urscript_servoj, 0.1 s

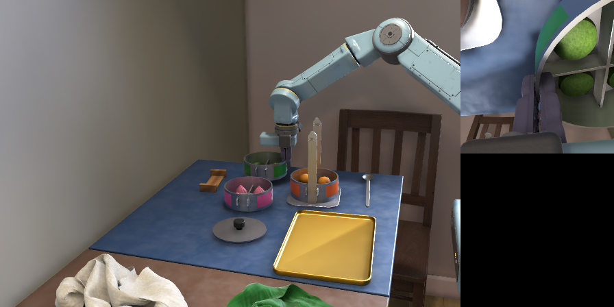R joints 38 55 36 81 -53 65 -107, 637 -185 57, 0 0 -100, 99 10 0, 3. Torso joints 465. Camera 290 1201 566, 34 -89 -32, -94 -34 -4
servoj([0.6566, 0.9552, 0.6241, 1.4100, -0.9268, 1.1426, -1.8699])
rq_move(245)
set_torso([0.465])

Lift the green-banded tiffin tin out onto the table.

servoj([0.6581, 0.9564, 0.6243, 1.4140, -0.9264, 1.1330, -1.8646])
rq_move(255)
